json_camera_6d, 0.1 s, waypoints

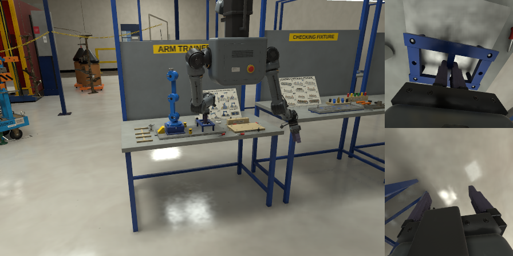R 819 99 2043, 23 97 1, -12 4 -99, 94. L 105 -50 2156, 2 95 31, 26 29 -92, 13. Base. Camera 1456, -2 -95 -31
{"right": {"position": [0.819, 0.099, 2.043], "rotation": [0.966, -0.222, -0.131, -0.125, 0.041, -0.991], "gripper": 0.094}, "left": {"position": [0.105, -0.050, 2.156], "rotation": [0.966, -0.098, 0.239, 0.258, 0.292, -0.921], "gripper": 0.013}, "base": [0.000, 0.000, 0.000]}

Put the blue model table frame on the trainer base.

{"right": {"position": [0.789, 0.072, 2.048], "rotation": [0.968, -0.220, -0.121, -0.115, 0.042, -0.993], "gripper": 0.054}, "left": {"position": [0.104, -0.059, 2.153], "rotation": [0.966, -0.097, 0.238, 0.256, 0.292, -0.921], "gripper": 0.030}, "base": [0.000, 0.000, 0.000]}
